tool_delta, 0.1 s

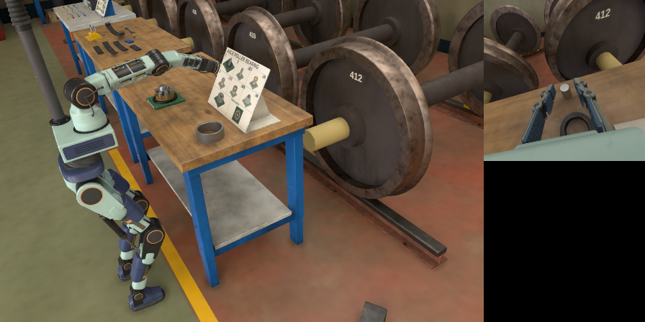R -65 828 2125, 77 50 39, 45 0 -89, 46. Base. Camera 1730, -5 55 84, 100 9 0

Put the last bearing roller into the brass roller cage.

R500499501500500500500 B500500500
